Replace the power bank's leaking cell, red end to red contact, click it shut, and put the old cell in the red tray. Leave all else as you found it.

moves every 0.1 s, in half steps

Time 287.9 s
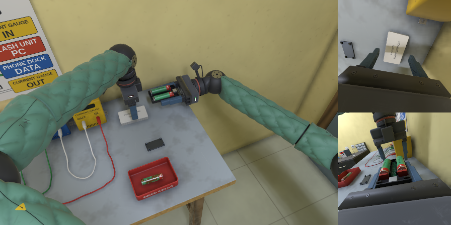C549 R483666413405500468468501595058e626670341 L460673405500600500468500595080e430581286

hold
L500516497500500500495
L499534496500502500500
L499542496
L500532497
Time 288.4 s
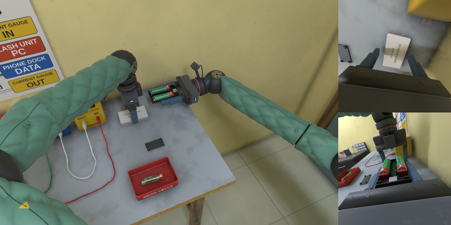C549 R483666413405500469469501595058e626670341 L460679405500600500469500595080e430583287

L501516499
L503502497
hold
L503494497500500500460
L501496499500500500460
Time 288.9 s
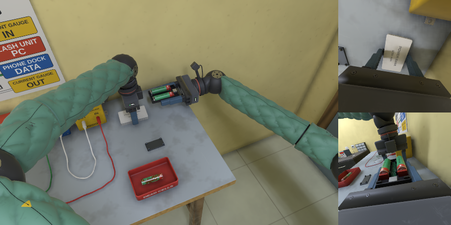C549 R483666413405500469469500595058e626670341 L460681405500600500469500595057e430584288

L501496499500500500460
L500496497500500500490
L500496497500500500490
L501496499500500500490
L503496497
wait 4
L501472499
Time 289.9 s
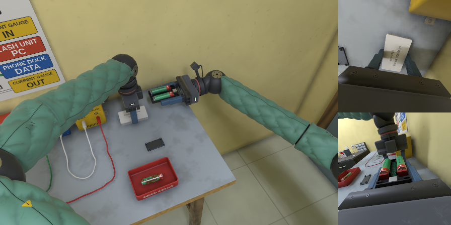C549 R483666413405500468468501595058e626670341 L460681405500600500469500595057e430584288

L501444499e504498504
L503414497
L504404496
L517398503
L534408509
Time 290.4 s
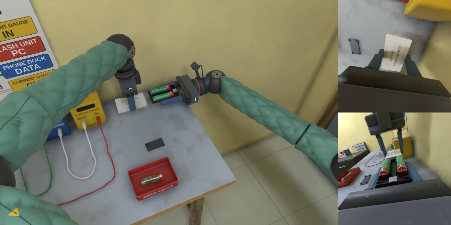C549 R483666413405500468468500595058e626670341 L461662406500600500469500595057e430579284

L561438519
L583470525
L596494529
L596500529
L578502522
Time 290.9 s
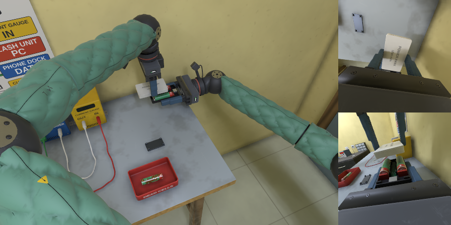C549 R483666414405500468468501595058e626670341 L481655413500600499469500595057e441571295

L555502513
L531498506
hold
L503496497
hold
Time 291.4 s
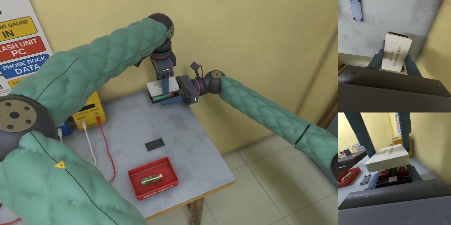C549 R483666413405500468468500595058e626670341 L488655415500600500469500595057e444570299

L503498497
L501508499
L500516497
L500520497
L500514497
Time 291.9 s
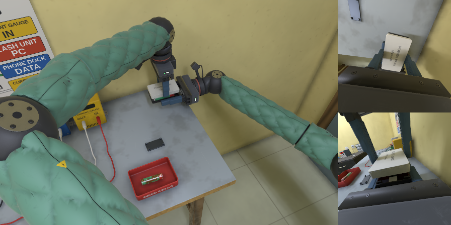C549 R483666414405500469469501595058e626670341 L488659415500600500469500595057e444571299

L503512497
L503510497
L503514497
L500518497
L500524497
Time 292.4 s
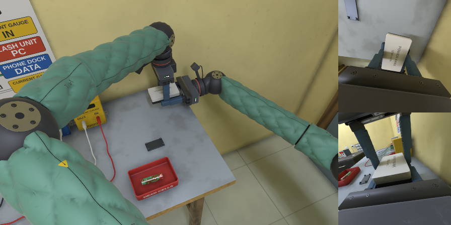C549 R483667414405500469469500595058e626670341 L488662415500600500469500595057e444572300

L500528497
R501482496501500501500 L499526496
R500480494 L499520496
L499508496
L500496494
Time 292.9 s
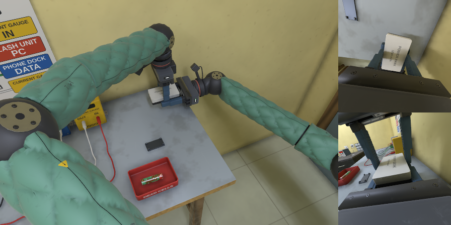C549 R483667414405501469469500595058e626670341 L488663415500600500469500595057e444573300

L501488496
L501482496
L501486499
hold
hold
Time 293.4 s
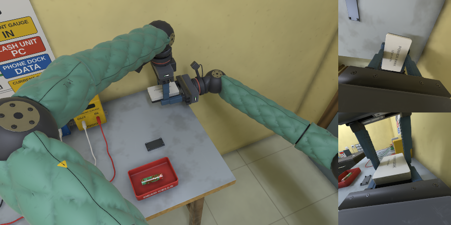C549 R483665413405500469469500595058e626670341 L488661415500600500469500595057e444572300

hold
R503500497500500500517 L503496497
R503500497500500500540 L503500497
R503500497500500500540
R503498497501500499521
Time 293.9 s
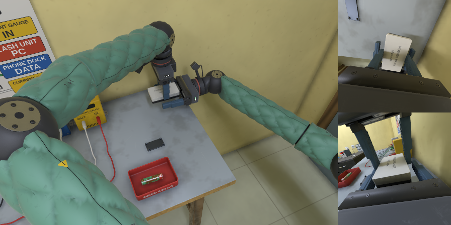C549 R483665413405500468468500595098e626670341 L488661415500600500469500595057e444572300

hold
R507494499
R530496504
R556494514e523498506
R583490525e542500509
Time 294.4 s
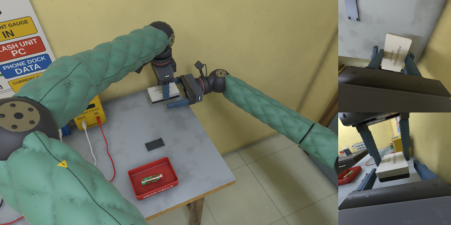C549 R489666415405501469469500595100e631671342 L488662415500600500469500595057e444572300

R597480527e552498510 L499498499500498500500
R607472529e558496510 L486510500500496500500
R599464526e549490510 L472526503500492500500
R578468522e534488506 L460546503500490500500
R556476514e517488506 L458556503500490500500
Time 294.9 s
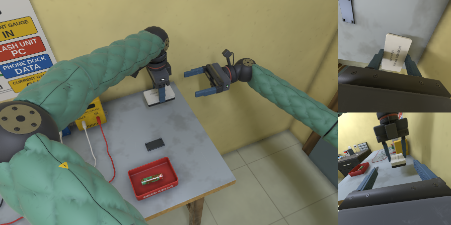C549 R513660423405501469469500595100e649670345 L483667416500600499464501593057e443575300

R532484507 L472550503
L492538500501498501500
L503526497
L503518497501500501515
L503508497
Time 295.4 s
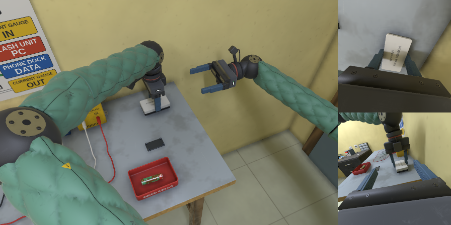C549 R517658424405501468468500595100e652669346 L479678416500600500462500592061e442579302

hold
hold
hold
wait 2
L501468496500500500503
L500438492500500500509
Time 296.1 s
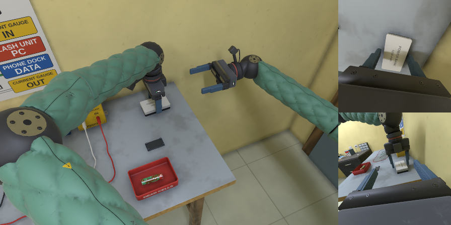C549 R517658424405501468468500595100e652669346 L479677416500600500462500592075e442579301

L500412475
L500400455500500500506
L500406435
L500416424500500500503
L499434431
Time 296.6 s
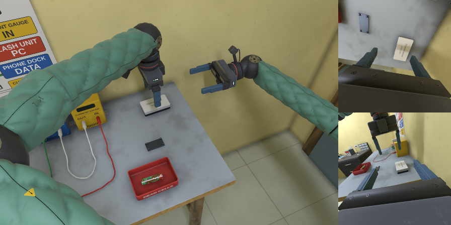C549 R517658424405501468468500595100e652669346 L479655404500600501462499592090e435571287

L500452449
L502474470
hold
hold
hold
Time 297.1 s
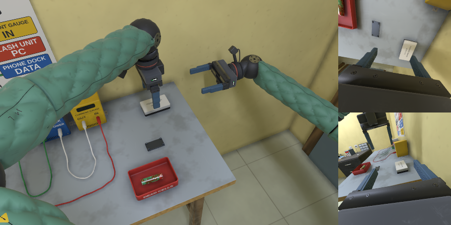C549 R517658424405501468468500595100e652669346 L479649397500600500462500592090e432570281

hold
hold
hold
hold
hold
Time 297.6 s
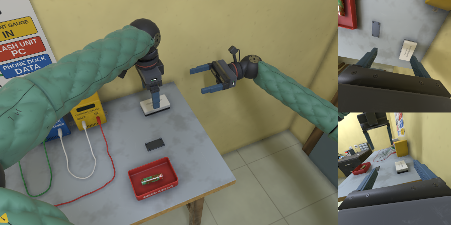C549 R517658424405501468468500595100e652669346 L479649397500600500462500592090e432570281

hold
hold
hold
hold
hold
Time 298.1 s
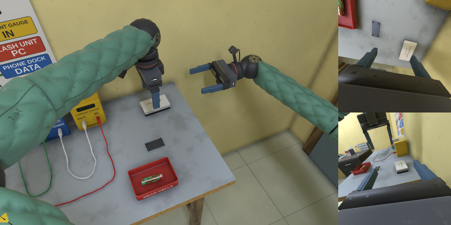C549 R517658424405501468468500595100e652669346 L479649397500600500462500592090e432570281

done
